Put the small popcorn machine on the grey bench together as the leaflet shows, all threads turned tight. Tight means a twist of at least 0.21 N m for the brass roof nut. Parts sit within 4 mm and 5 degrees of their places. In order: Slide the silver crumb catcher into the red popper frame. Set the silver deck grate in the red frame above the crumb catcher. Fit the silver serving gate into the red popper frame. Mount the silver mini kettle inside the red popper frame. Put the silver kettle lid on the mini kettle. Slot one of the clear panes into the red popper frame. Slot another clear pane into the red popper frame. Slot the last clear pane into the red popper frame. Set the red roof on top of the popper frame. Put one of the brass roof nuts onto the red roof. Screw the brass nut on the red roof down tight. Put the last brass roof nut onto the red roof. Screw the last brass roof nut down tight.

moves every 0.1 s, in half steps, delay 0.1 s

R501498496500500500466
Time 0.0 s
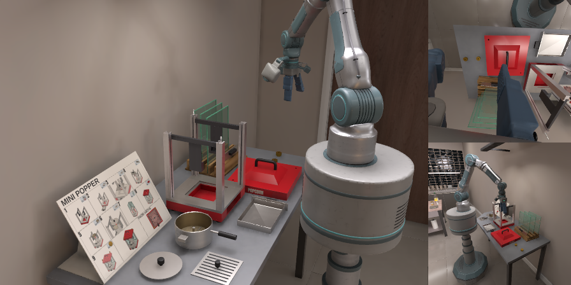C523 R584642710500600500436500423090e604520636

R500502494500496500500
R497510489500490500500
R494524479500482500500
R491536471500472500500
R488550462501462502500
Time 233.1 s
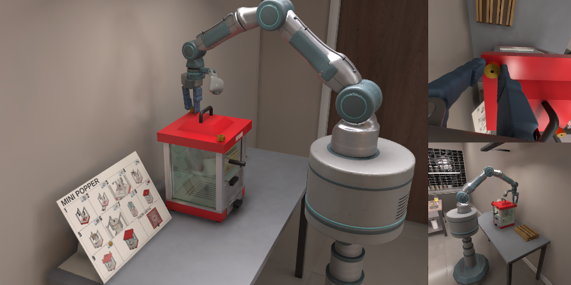C523 R485649692500600501574500433028e558544644

R499498496501540502500
R497498497501552502500
R494498495501582502500
R491498497501608502500
R489498499501620502500
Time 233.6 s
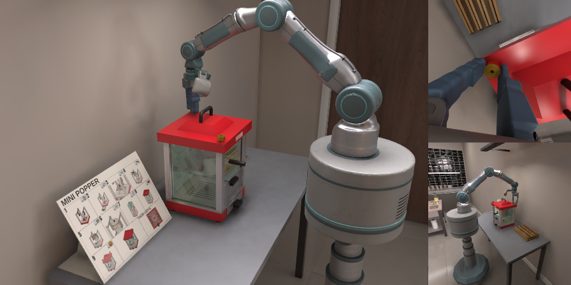C523 R483649691500600500532500405028e557545643

R490498503501622502500
R491498505502622501500
R493498506502610501500
R497498505502576501500
R501498502502548501500
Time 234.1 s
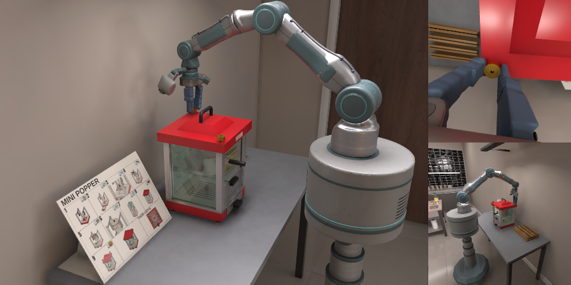C523 R480649692500600500432500427028e555547644

R502498501502536499500
R502498501500534500500
R502498501500532500500
R502498501500528500500
R504498499
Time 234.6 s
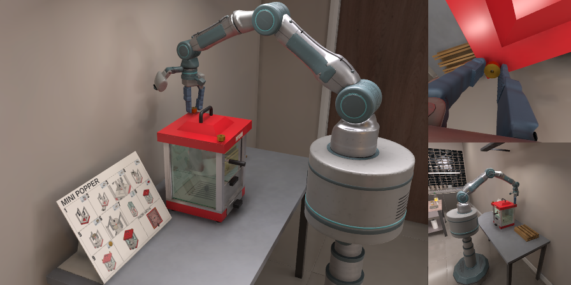C523 R479649693499600500410500456028e554548645

hold
hold
R504498499500500500500
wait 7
R502498499500500500510
hold
hold
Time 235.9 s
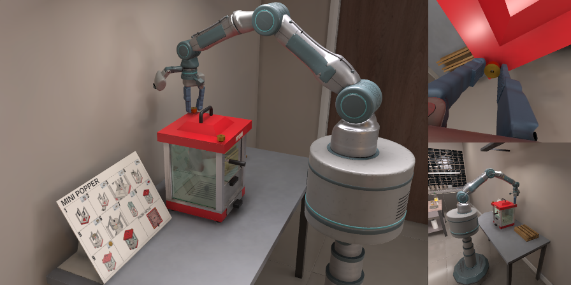C523 R479649693499600500407499463030e554548645

hold
R504496499500494500500
R504496493500456500500
R506498484500410500500
R511498480500386500500
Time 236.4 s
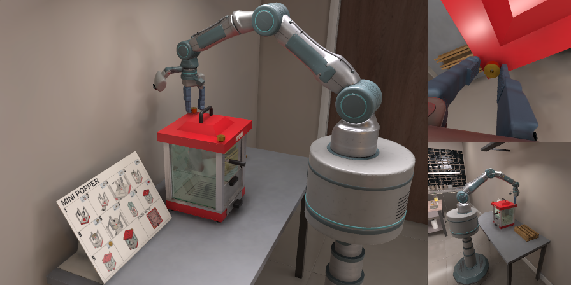C523 R479649693500600500412500452038e554548645

R516498485500380500500
R519498492500380500500
R520496498500382500500
R521496502500382500500
R522498504499380498500
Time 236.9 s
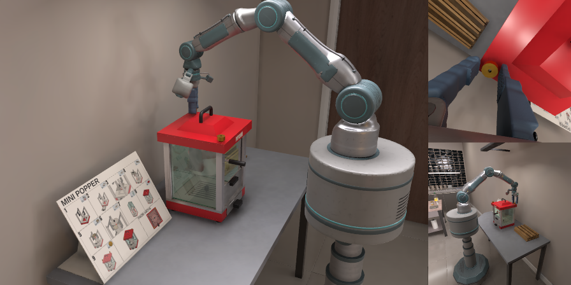C523 R482649690499600501501501400038e556545643

R519498509499380498500
R516498512500380500500
R513496515500382500500
R511496516502382499500
R507498517502380499500
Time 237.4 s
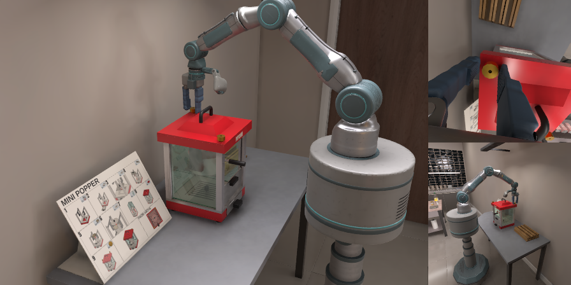C523 R486649692499600500589501455038e559543644

R503498516500380500500
R494496514500380500500
R488498510500386500462
R491498505502426499500
R498498501502470499500
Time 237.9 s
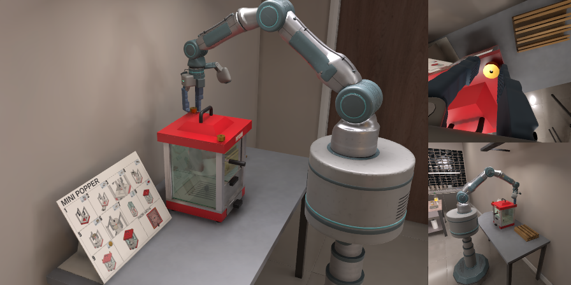C523 R486649696499600500582501558038e558546646

hold
R501498498500506500500
R504498493501546502500
R507498488501592502500
R506498484500618500500
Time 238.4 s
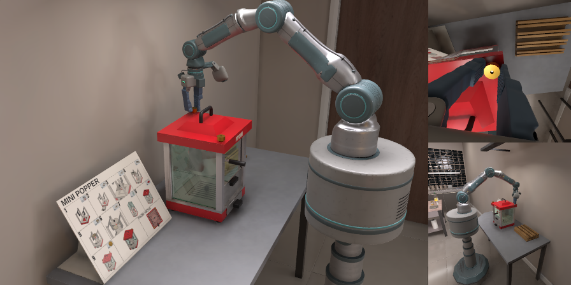C523 R485649696500600501581500559029e557546646

R503498482498622501500
R499498484499624502500
R495498485501624502500
R493498485501622502500
R490498488499622502500
